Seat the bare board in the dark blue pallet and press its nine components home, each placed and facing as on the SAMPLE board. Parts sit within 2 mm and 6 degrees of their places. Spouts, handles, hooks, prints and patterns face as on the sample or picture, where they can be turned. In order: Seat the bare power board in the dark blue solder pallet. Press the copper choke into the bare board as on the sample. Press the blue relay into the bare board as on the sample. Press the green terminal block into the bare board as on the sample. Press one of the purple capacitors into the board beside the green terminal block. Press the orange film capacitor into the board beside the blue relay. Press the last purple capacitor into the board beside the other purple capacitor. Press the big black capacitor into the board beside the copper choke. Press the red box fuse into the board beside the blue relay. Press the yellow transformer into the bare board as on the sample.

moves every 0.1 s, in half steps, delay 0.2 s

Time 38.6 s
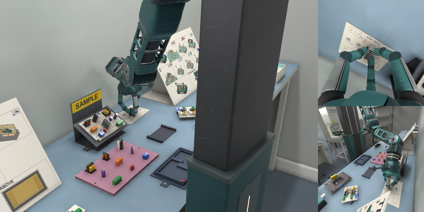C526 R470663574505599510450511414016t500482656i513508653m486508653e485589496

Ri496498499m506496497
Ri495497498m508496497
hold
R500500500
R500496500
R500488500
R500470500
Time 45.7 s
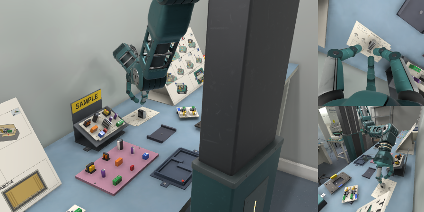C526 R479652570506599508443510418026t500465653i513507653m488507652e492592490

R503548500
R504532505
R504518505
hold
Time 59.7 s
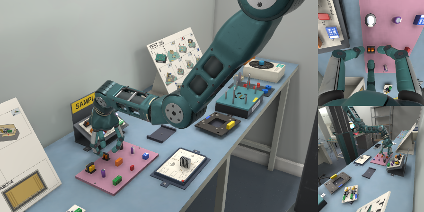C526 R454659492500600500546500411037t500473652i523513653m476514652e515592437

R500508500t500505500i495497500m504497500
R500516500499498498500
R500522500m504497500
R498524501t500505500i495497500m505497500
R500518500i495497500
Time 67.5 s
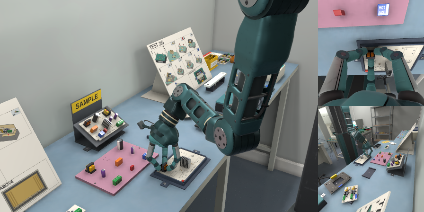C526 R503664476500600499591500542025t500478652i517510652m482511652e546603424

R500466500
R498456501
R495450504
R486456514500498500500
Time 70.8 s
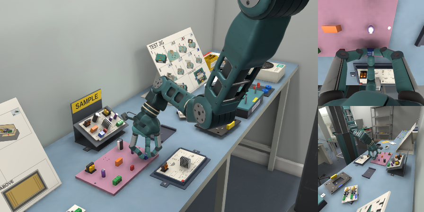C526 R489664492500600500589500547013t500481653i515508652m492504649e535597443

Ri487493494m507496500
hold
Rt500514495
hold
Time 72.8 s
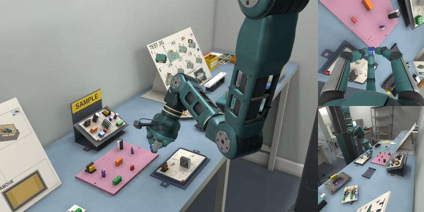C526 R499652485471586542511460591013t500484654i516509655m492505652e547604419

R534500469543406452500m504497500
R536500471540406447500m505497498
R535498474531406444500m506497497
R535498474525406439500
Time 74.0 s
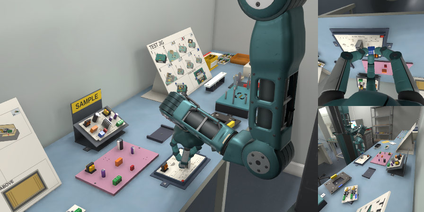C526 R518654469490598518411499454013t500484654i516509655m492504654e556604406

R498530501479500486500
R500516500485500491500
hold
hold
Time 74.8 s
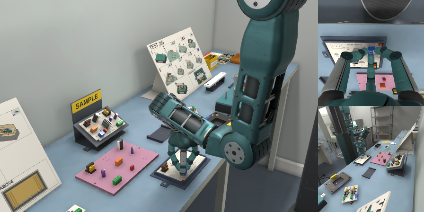C526 R518661469500600501412500453013t500484655i516509655m492504654e549605413

R506498498505512516500
R504498499506510513500
R503500500
R500504500
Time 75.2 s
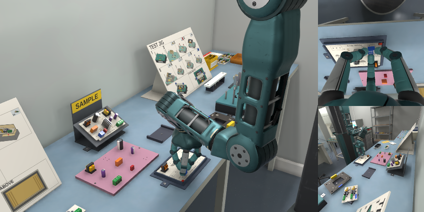C526 R518661469490599505409492460013t500484655i516509655m492504654e552605410

R500508500
R502512499498500501500
R502514499
R500518497500500500500
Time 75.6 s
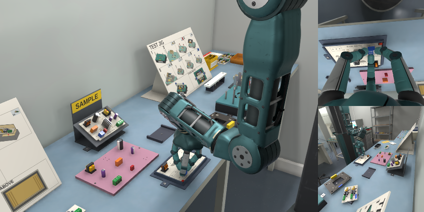C526 R519661469488599506409491460013t500484654i516509655m492504653e553604409

R500518497m501499498
Rm501499497
Rm502499497
Rm503498497
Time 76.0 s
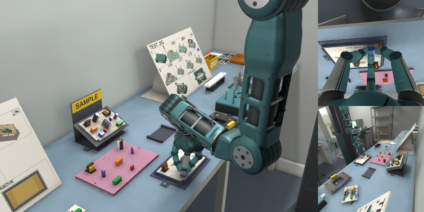C526 R519662468488599506409491460013t500484654i516509654m491505652e553604409

Rt500508496i490494495m504497498
Rt500518490i477487486m517490489
Rt500528483i466481475m527484479
R499514498t500531481i463479471m530483475
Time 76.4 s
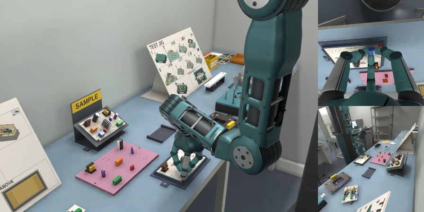C526 R519663468488599506409492460012t500484653i516509654m492505651e553605409

hold
R500516497m528484476
R500520497m527484477
R500524497
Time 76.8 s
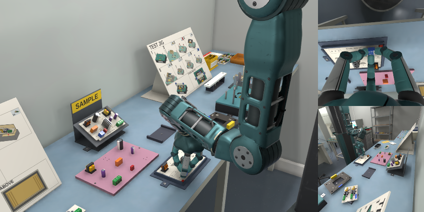C526 R519663468488599506409492460010t500485653i516509653m494504650e553604409

R500526497m528484476
hold
hold
hold
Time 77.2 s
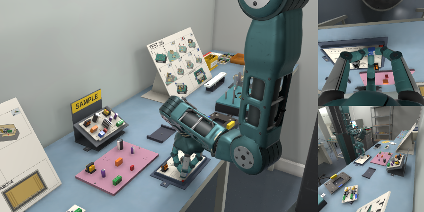C526 R519663469488599507409491460010t500485653i515509653m494504650e553604409

R502518496t500516492i480488489m516491489
R500514497t500499500i499500500m501500500
R500508500i501500500m499500500
R500504500t500499500m499501500
R500502500t500499500i501500500m499501500
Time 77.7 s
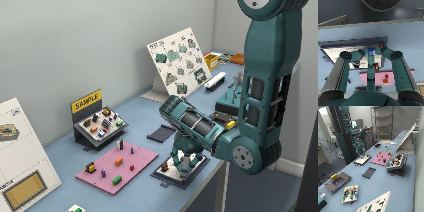C526 R519663469488599506409491460014t500483653i517510653m492504651e553605409

R500500500t500498500i501501500m498501500
R500496500t500493499i505503499m489506500
R500492500t500493499i505503499m490506501
R500480500t500495499i503502499
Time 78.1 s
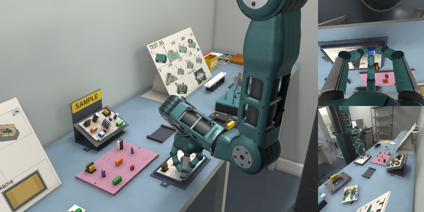C526 R519663469488599505409491460019t500480653i519511653m490506651e553605409

R500466500t500499500i499500500m495503502
R494454499500498500500t500501500
R480450498500494500500
R449458495499484496500t500501500
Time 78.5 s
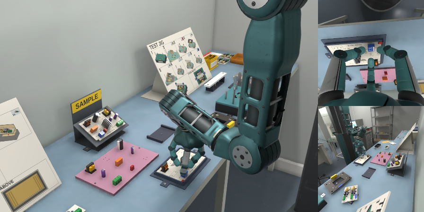C526 R518657469488599506409491460031t500476652i521512653m481511652e553605409

R416470489501472492500
R384486484500462490500
R367496482500456490500
R358504481497454490500
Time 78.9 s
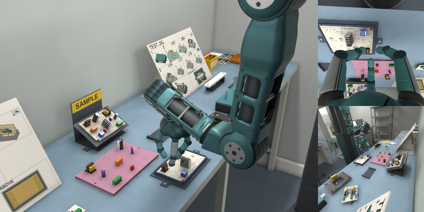C526 R502650466492600504417496444030t500477652i520512653m480511653e544604416

R363512480497454490500
R384526484497460493500
R413538488497470497500
R451542494497482500500
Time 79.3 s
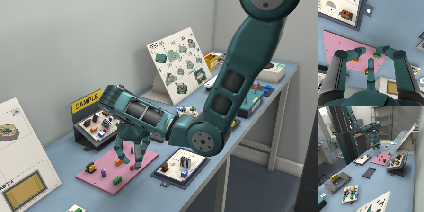C526 R475653463500600501439501421030t500477652i520512653m480511653e525600422

R480540498
R496528501
R500514500
R500506500
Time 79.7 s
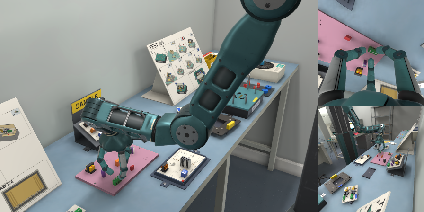C526 R468660462501600500446500416030t500477652i520512653m480511653e519597423

hold
hold
hold
R503504500500498500500t500505500i495497500m505497500
R504510502
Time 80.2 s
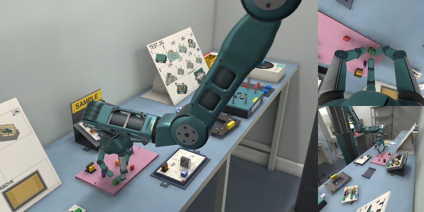C526 R468661462500600500446500416030t500477652i520512653m480511653e519597423

R503514500t500505500i495497500m505497500
R502514499t500505500i495497500m505497500
R500510500t500505500i495497500m505497500
R500508500t500505500i495497500m505497500
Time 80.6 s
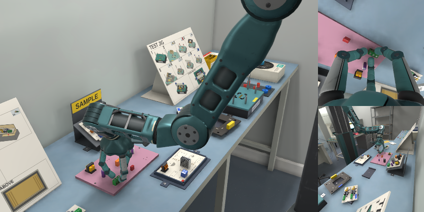C526 R468663462500600500446500416019t500482652i516509653m485509653e520598423

Rt500505500i499499499m501499499
Rt500503498i494496496m507496496
R500502500502500499500t500510494i485491490m516491490
Rt500516490i476487485m524486484
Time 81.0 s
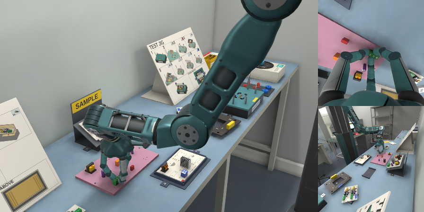C526 R468664462500600500446500416013t500487653i513508653m487508654e519598423

Rt500518490i475486484m526485483
Rt500516491m525486483
hold
R500496500
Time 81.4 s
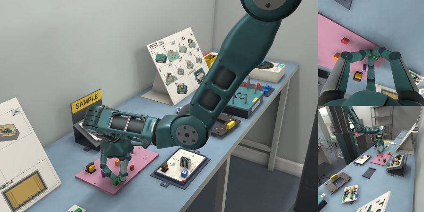C526 R468664462501600501446501416009t500489651i512507652m488507652e519598423

R500490500
R500476500
R500462500
R504448502
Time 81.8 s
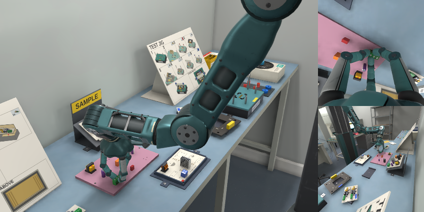C526 R468663462501600500446501416009t500489651i512507652m488507652e520598423

R515444506
R544452519
R576468533
R608482547
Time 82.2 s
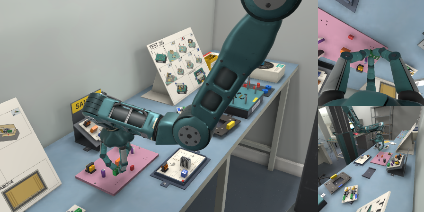C526 R470652463500600501446501416009t500489651i512507652m488507652e523599423

R628492556i475487483
R636498559
R636500559i475487483m525487482
R633500559i475487483m525487482
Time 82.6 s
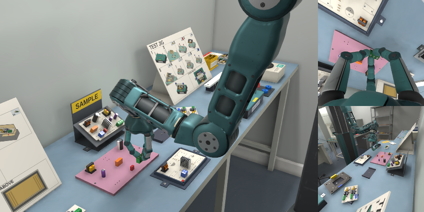C526 R494649473500600500446500416009t500489651i512507652m488507652e539603420

R632502558i475487483m525487482
R622506555502502499500i475487483m525487483
R603510548i475487483m525487483
R569524531i475488483m525487483
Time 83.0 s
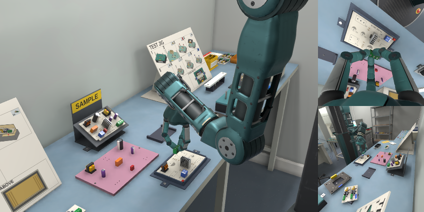C526 R522649485500600500446500416009t500489651i512507652m488507652e548604416

R534540516i475488483m525487482
R509546505i475488483m525487482
R501544502i475488483m525487482
R498532501i475488483m526487482
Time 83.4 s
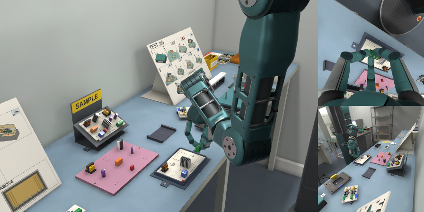C526 R535655490500600500446500416009t500489651i512507652m488507652e550604414

R500518500i475488483m526487482
R500506500i475488483m526487482
Ri475488483m526487482
Ri475488483m526487482
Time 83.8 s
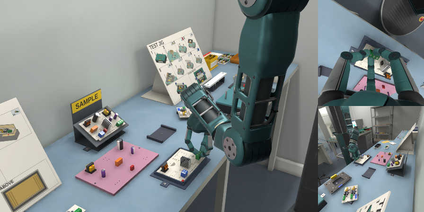C526 R535661490500600500446500416009t500489651i512507652m488507652e550604414

Ri475488483m526488482
Ri475488483m526488482
R500504503497498503500i475488483m526488483
R501506504494498505500i475488483m526488483
R501506504i475488483m526488483
R501506502i475488483m526488483
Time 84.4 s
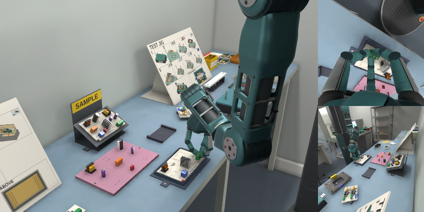C526 R535661491499600499446499416009t500489651i512507652m488507652e549604415

R500508500i474488483m526488483
R500510497i474488483m526488483
R500512497i474489483m526488483
R500514497i474489483m526488483
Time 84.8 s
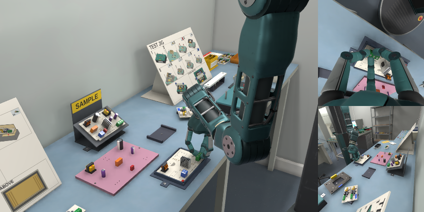C526 R535663491498600498446497416009t500489651i512507652m488507652e549604415

R500512497i474489483m526488483
Ri475489484m526488483
Ri475489484m526488483
Ri475489484m526488483
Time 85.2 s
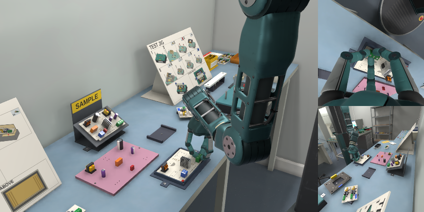C526 R535664491498600498447498416009t500489651i512507652m488507652e549604415

Rt500511494i480492489m520491488
R502506499t500504498i493497497m507497497
R500504500t500499500i501500500m499500500
R500504500t500499500
R500502500t500498500i501501500m499501500
